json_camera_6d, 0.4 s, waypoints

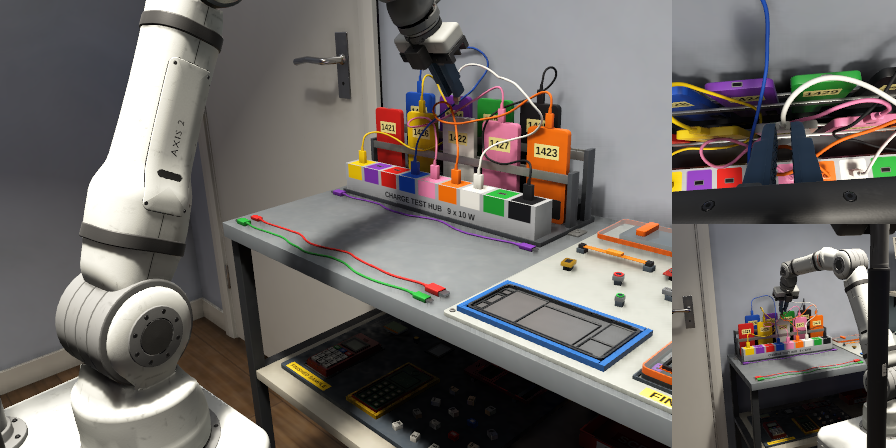R 200 -234 1089, 49 64 59, 63 21 -75, 11. Base. Camera 1152, -7 -94 -34
{"arm": {"position": [0.200, -0.234, 1.089], "rotation": [0.608, -0.736, 0.299, 0.628, 0.214, -0.748], "gripper": 0.011}, "base": [0.000, 0.000, 0.000]}

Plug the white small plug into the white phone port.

{"arm": {"position": [0.206, -0.224, 1.096], "rotation": [0.602, -0.743, 0.292, 0.628, 0.215, -0.748], "gripper": 0.000}, "base": [0.000, 0.000, 0.000]}
